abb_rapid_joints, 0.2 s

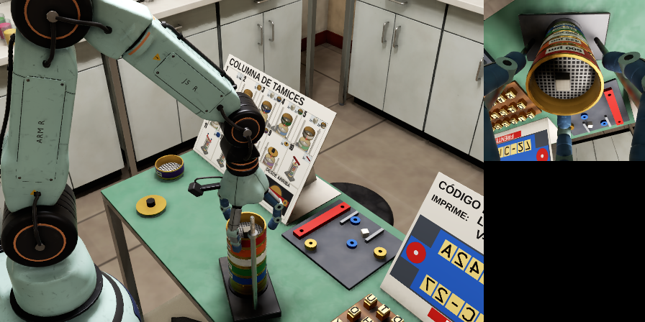R joints 21 7 129 1 40 -55, 331 -129 181, 0 -1 -100, 84 55 0, 88, tips 0 -52 147, 45 26 146, -45 26 146. Torso joints 321. Base. Camera -131 -763 922, 47 65 -59, 79 -61 -4
MoveAbsJ [21.1,6.9,128.9,1.4,40.3,-55.3], vmax, fine, tool0;
g_MoveTo 88.0;
Set_thumb [0.0,-52.3,146.5];
Set_index [44.9,25.8,146.5];
Set_middle [-45.2,25.7,146.4];
Set_torso [321.2];
Set_base [0.0,0.0,0.0];

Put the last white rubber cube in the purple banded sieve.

MoveAbsJ [21.1,5.0,127.9,1.3,43.1,-55.2], vmax, fine, tool0;
g_MoveTo 88.4;
Set_thumb [0.0,-52.5,146.5];
Set_index [45.4,26.0,146.4];
Set_middle [-45.8,26.3,146.4];
Set_base [-0.1,0.1,0.0];
